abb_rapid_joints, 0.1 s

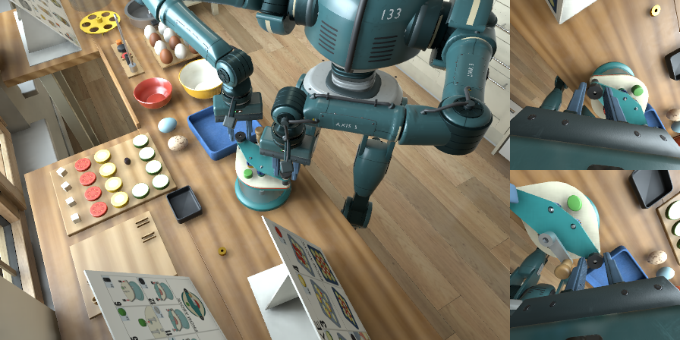R joints 117 54 -121 129 -83 74 43, 349 -207 153, 0 0 -100, 45 -89 0, 31. L joints 91 5 -91 88 92 -89 88, 416 -60 153, -1 0 -100, 8 -100 0, 32. Torso joints 446. Base. Camera 921 92 869, -54 -25 -80, -38 92 -3
T_ROB_R: MoveAbsJ [117.3,54.1,-121.0,129.0,-82.9,73.9,42.8], vmax, fine, tool0;
T_ROB_R: g_MoveTo 31.4;
T_ROB_L: MoveAbsJ [91.2,4.7,-91.5,87.6,91.6,-88.8,87.6], vmax, fine, tool0;
T_ROB_L: g_MoveTo 32.3;
Set_torso [445.9];
Set_base [0.0,0.0,0.0];

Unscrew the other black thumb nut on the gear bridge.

T_ROB_R: MoveAbsJ [119.3,53.5,-122.7,128.9,-81.8,73.1,57.6], vmax, fine, tool0;
T_ROB_R: g_MoveTo 42.1;
T_ROB_L: MoveAbsJ [92.0,4.5,-91.9,87.5,92.4,-88.6,72.2], vmax, fine, tool0;
T_ROB_L: g_MoveTo 42.1;
Set_torso [443.0];
